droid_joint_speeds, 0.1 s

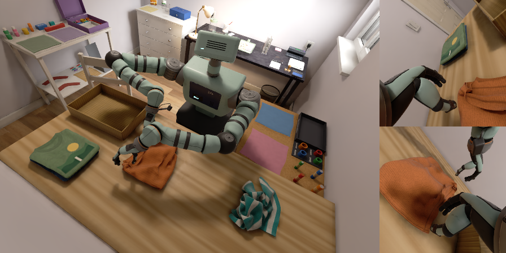R joints 96 74 -83 143 80 -88 117, 418 -147 47, 0 0 -100, 99 15 0, 33, tips 13 16 104, 18 63 105, 3 62 105. L joints 96 23 -65 71 76 -64 38, 627 -110 87, 26 0 -97, -63 76 -17, 45, tips 13 -10 105, 18 -68 105, 3 -68 105. Torso joints 202. Base. Camera 873 245 794, -62 -24 -75, -49 86 12

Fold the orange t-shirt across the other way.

[0.01, -0.03, 0.00, -0.02, 0.01, -0.01, 0.01, 0.58, 0.000, 0.000, 0.000, 0.000, 0.000, 0.000, 0.000, 0.000, 0.000, -0.01, -0.05, 0.02, -0.06, -0.04, -0.01, 0.28, 0.44, 0.000, 0.000, 0.000, 0.000, 0.000, 0.000, 0.000, 0.000, 0.000, 0.000, 0.000, 0.000, 0.00]
